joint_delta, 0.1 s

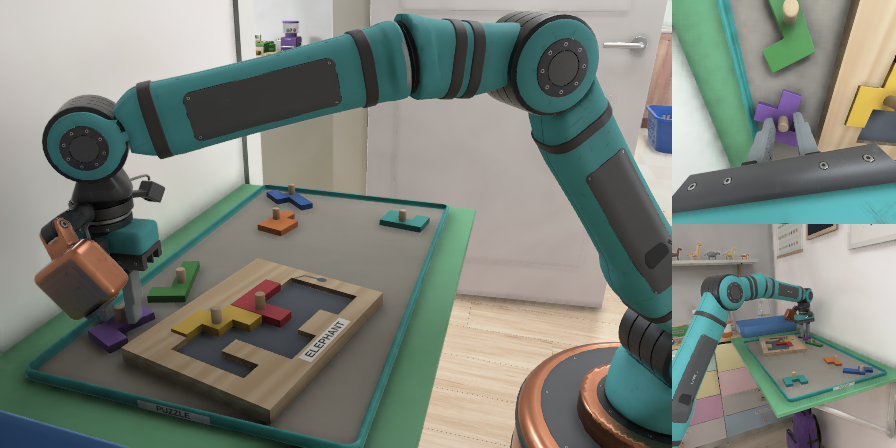R joints -20 31 70 0 78 -65, 907 301 32, 0 0 -100, -100 9 0, 27. Camera 579 888 416, 8 -91 -40, -100 -9 0

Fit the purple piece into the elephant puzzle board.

R500500499500501500474
